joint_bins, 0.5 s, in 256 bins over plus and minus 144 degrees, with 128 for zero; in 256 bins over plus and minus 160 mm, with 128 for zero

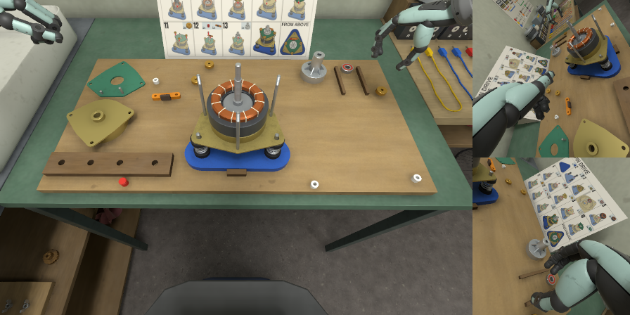R joints 126 86 -116 96 133 -47 -1, 591 -303 951, -2 0 -100, 82 58 -1, 38, tips 13 14 104, 20 65 106, 6 65 105. L joints 132 100 -107 106 148 -69 -12, 502 296 1025, 0 0 -100, -57 82 0, 0, tips 54 -80 67, 19 -53 79, 4 -54 83. Torso joints 149. Base. Head 0 46. Camera 201 0 1241, 49 0 -87, 0 -100 0

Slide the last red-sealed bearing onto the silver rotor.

122 111 122 111 123 140 142 122 128 128 128 128 128 128 128 128 128 128 128 128 128 128 128 128 0 128 128 128 128 128 128 128 128 128 128 128 128 128 128 128
